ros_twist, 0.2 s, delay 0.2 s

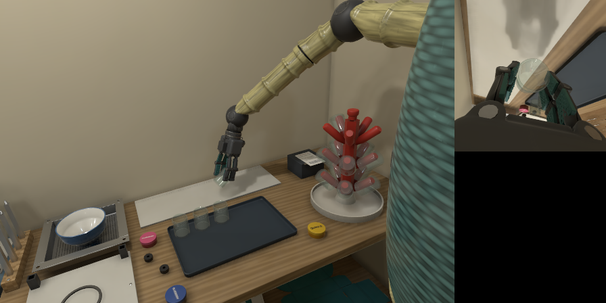R 868 -209 106, 4 37 -93, -99 13 1, 50. Camera 72 430 673, 70 -58 -42, -67 -74 -9

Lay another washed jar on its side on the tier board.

twist: {linear: {x: 0.065, y: -0.021, z: -0.035}, angular: {x: 0.67, y: -0.06, z: 0.13}}
gripper: {position: 0.041}
